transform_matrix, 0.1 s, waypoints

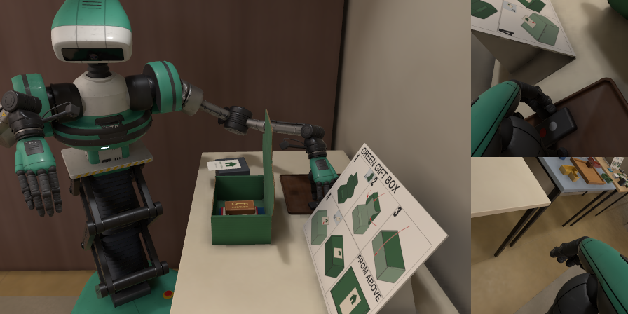R 449 -217 215, 0 -1 -100, 100 0 0, 96, tips 15 -12 123, 21 106 124, 4 106 125, -13 107 122, -28 104 102. L 537 516 24, 2 3 -100, -93 36 -1, 48, tips 15 -16 125, 24 -79 126, 6 -78 126, -10 -40 66, -21 -39 60. Base. Camera 1308 -236 626, -79 46 -39, 51 86 -1
right matrix: -0.003 1.000 0.001 0.449 1.000 0.003 -0.009 -0.217 -0.009 0.001 -1.000 0.215; gripper: 0.096; thumb: 0.015 -0.012 0.123; index: 0.021 0.106 0.124; middle: 0.004 0.106 0.125; ring: -0.013 0.107 0.122; little: -0.028 0.104 0.102
left matrix: -0.358 -0.933 0.024 0.537 -0.933 0.358 0.031 0.516 -0.038 -0.011 -0.999 0.024; gripper: 0.048; thumb: 0.015 -0.016 0.125; index: 0.024 -0.079 0.126; middle: 0.006 -0.078 0.126; ring: -0.010 -0.040 0.066; little: -0.021 -0.039 0.060
base: 0.000 0.000 0.000

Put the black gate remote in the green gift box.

right matrix: -0.002 1.000 0.002 0.449 1.000 0.002 -0.011 -0.217 -0.011 0.002 -1.000 0.215
left matrix: -0.356 -0.934 0.025 0.531 -0.934 0.357 0.032 0.519 -0.039 -0.012 -0.999 0.021; thumb: 0.015 -0.015 0.125; middle: 0.006 -0.078 0.125; little: -0.021 -0.040 0.058
base: 0.000 0.000 -0.001
